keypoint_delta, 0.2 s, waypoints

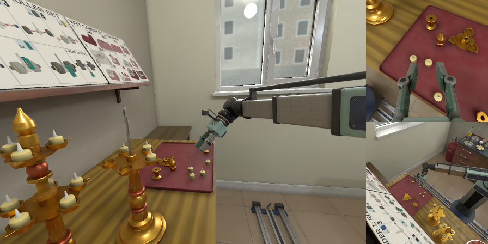R 61 289 672, -70 67 -27, -36 0 93, 34. Camera 403, -1 25 97, 100 6 0

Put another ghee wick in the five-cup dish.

R532530532499500504500500505
